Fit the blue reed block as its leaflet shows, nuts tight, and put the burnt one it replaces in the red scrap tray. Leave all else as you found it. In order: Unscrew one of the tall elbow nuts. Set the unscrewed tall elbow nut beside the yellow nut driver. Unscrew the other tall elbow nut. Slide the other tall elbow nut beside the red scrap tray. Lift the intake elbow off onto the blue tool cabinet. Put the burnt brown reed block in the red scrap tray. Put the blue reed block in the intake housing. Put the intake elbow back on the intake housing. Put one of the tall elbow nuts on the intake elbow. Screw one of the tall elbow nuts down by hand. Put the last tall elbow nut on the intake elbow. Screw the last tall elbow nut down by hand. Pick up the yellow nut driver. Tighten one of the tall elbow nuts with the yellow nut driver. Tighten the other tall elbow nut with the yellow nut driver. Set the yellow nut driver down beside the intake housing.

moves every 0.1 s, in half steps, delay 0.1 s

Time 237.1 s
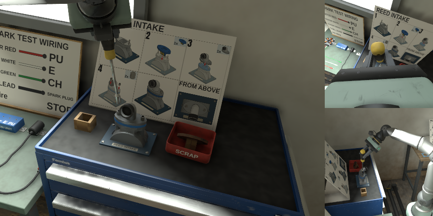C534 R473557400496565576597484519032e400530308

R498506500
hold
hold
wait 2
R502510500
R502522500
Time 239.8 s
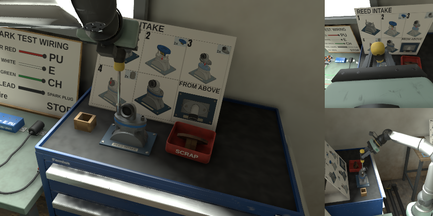C534 R482563398510560579599500488032e397530308

R502512502
R500502502
R498492504496498500500
R490484506496490494500
R480480507496482488500
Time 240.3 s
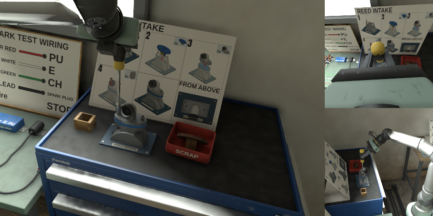C534 R482562399509562578599499490032e398530308

R472482507493476484500
R470482507493474484500
R472486505495478486500
R478488503498482490500
R488498500498490494500
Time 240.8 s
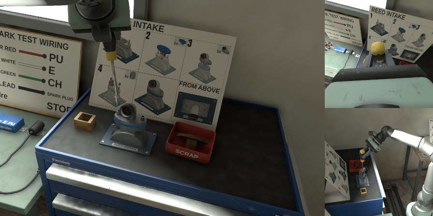C534 R474557401501565576598486511032e398530308

R498508500
hold
hold
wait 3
R500510500
R500522500
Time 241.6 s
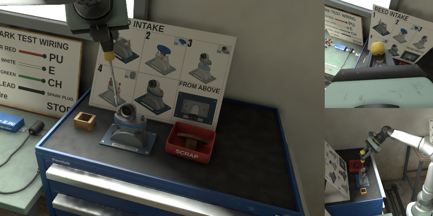C534 R473558401500566576598484514032e397530308

R500524498502498500500
R500520498
R502514500
R500510500
R504506498
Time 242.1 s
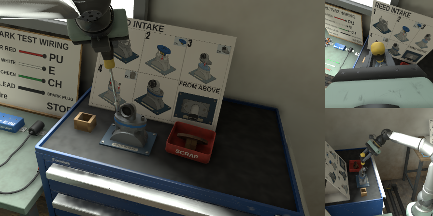C534 R474563401499565576598484515032e397530308

R508502498
R514502497
R518504495500502502500
R522504495502508506500
R526504497500512508500
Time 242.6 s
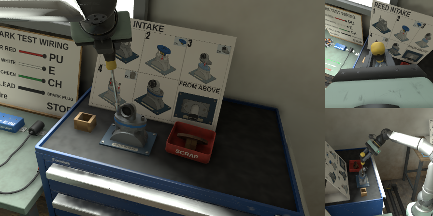C534 R475563400497564577598487514032e399530309

R522506499500518506500
R518508499500522504500
R516510497500524502500
R516510497500524504500
R516512495502524506500
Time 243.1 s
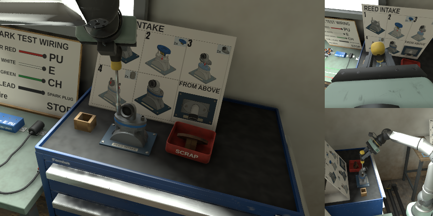C534 R480563399505562579600495498032e398530308

R516512495502522508500
R510514498500514504500
hold
hold
hold
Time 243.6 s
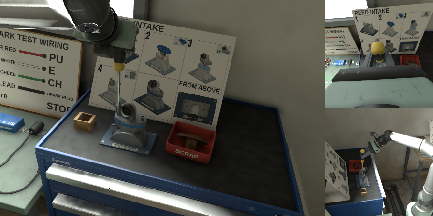C534 R482563398514559579599500483032e395530307

R502502502
R500492504496498500500
R494486506494488496500
R486486509494478492500
R482490511494472492500
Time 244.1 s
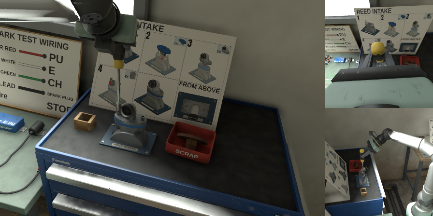C534 R481561399510562578599498489032e397530308

R480490507496468492500
R480490503496466490500
R482490501498464490500
R482490497500464492500
R484490493502466492500
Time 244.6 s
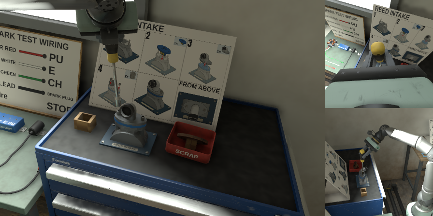C534 R476558400491565575597489521032e403530310

R484490491502470492500
R490494492502476494500
R496502494
R500508498500496500500
hold
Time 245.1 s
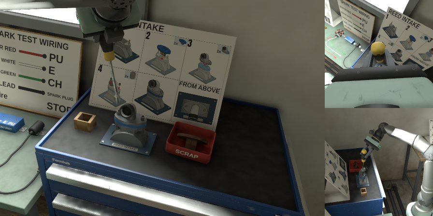C534 R473557398479565573590484541032e407530312

R500502500
hold
hold
hold
R500510500
R500520498500498500500
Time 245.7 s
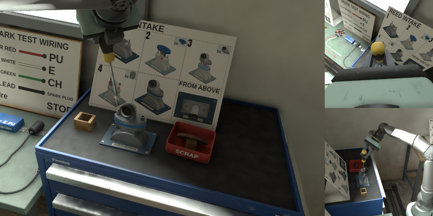C534 R473559398479565573590484541032e407530312

R500524498
R500522498500498500500
R498514500
R500510500
R504506500
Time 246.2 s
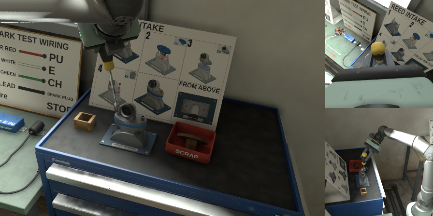C534 R473563398477565573589484542032e407530312

R508502500
R514502501500500502500
R516502501500502504500
R520502501500506506500
R522502503500512508500
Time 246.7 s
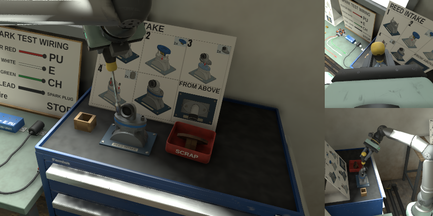C534 R475563398475564573590487542032e409531314

R522504505500518508500
R518506503500524506500
R516506503500528504500
R516508503500528506500
R518510499500528508500
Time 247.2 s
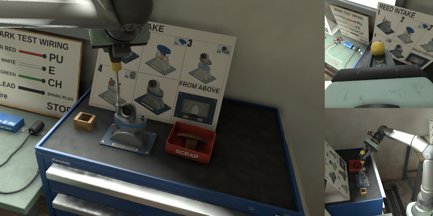C534 R479563399482562577596495526032e409531313

R518510499502526510500
R512510500500518506500
hold
hold
R502500502
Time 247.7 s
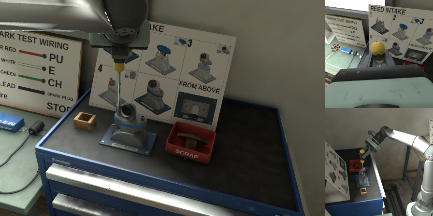C534 R481563398489560579599499514032e407530312

R500488502498506500500
R492480506496512494500
R482474509496518488500
R474466509495524484500
R472458509497526482500
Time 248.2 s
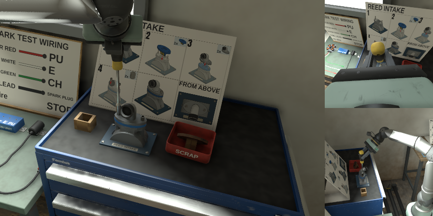C534 R479563401498565576600495507032e403530310

R474452505501522482500
R478448501505518486500
R490496500498510494500
R498514504
hold
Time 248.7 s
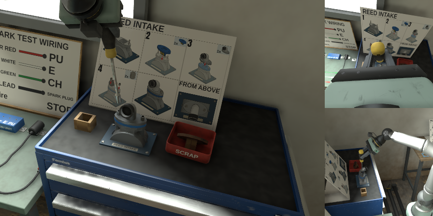C534 R475557403517565574598483492032e393530305

hold
hold
hold
hold
R502512500
R502522500
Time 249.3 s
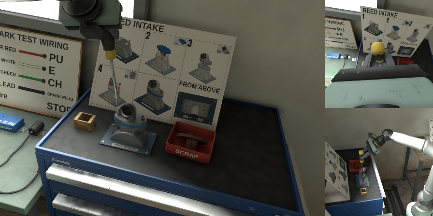C534 R474558403517565574598483492032e392530305

R500524500
R498518500
R500514500
R500510500
R504506498
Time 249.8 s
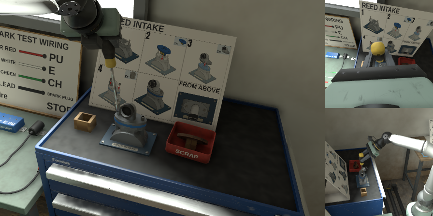C534 R475563403517565574598483492032e392530305

R508504496
R512504496500500502500
R516504493500502502500
R522506491500506506500
R524506491502512508500
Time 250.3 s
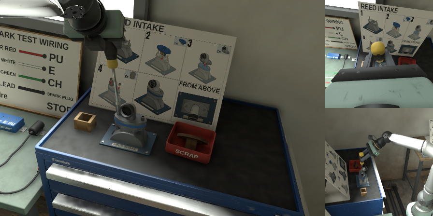C534 R476563402515564575599487491032e393530305

R520508493502518506500
R516508495500522504500e486502503
R514510495500524504500
R516512493502524504500
R514512491504522506500
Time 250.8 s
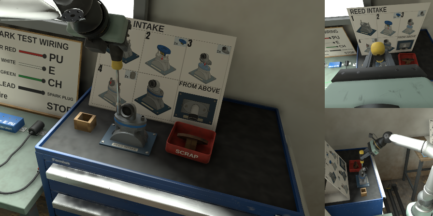C534 R480563400524562575596495473032e392531306

R514514493504522508500
hold
hold
R502514502498502502500
hold
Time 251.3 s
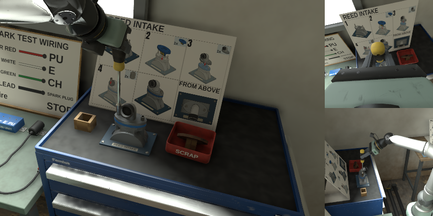C534 R482563398531560574592500461032e389531305

hold
R502502504
R500492504496498500500
R494486508494488496500
R488486510494478494500
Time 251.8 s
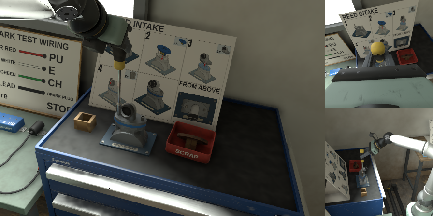C534 R482562399530562573593499462032e390531305

R486490513494472494500
R482490511494470492500
R482490507494468492500
R480488505496466492500
R482488501498466490500
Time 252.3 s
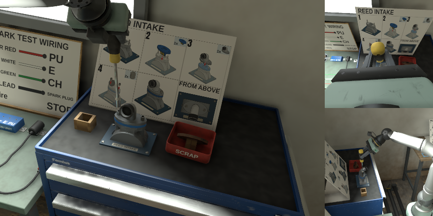C534 R477558402512565575599490493032e396530307

R482490497498468490500
R484492495500472494500
R488496494500478496500
R494502498500488496500
R498506500
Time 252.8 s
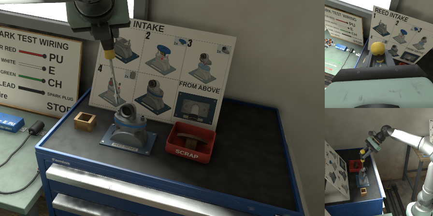C534 R474557401499565576597484516032e398530308

R500506498
hold
R500500500
hold
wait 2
R500510500
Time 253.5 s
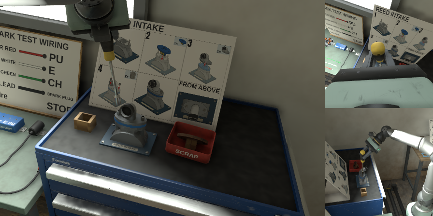C534 R473558401499565576597483516032e398530308

R500522502
R500524502
R498520500
R498516500
R500510500
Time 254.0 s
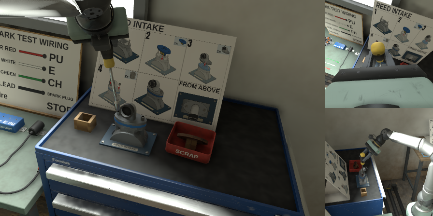C534 R473563401499565576597483516032e398530308

R504504500
R508504498
R514504497500500502500
R518504495500502504500
R524504497500506506500
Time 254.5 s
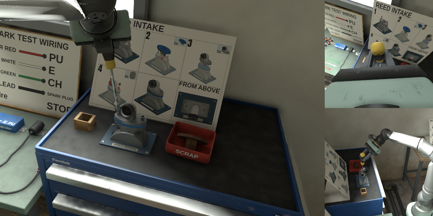C534 R475563401496564577598487516032e400530309

R524506497500512506500
R522508499500518506500
R518508499500522504500
R516510499500524504500
R516512497502524506500
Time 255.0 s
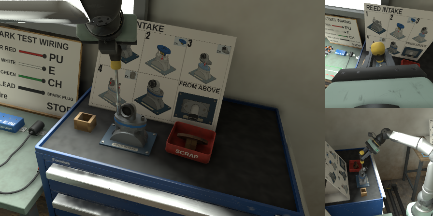C534 R479563400504562578600494499032e399530308

R514512495502524508500
R514514497502522508500
R508514500500514506500
hold
hold
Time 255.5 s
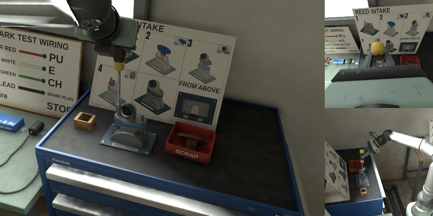C534 R482563399513560579599499484032e396530307

R500504504
R498492504498498500500
R490486506496490496500
R484484507496482492500
R480486507496476490500
